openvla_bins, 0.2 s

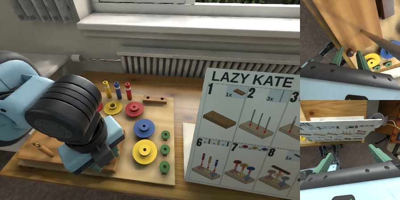R 409 -26 115, 0 69 72, 100 -4 3, 110. L -112 154 330, 0 69 72, 73 -50 47, 40. Base. Head -3 46. Camera 408, 0 -69 -72

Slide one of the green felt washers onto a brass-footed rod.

128 128 128 128 128 128 255 130 121 121 126 132 127 94 128 128 128 128 128
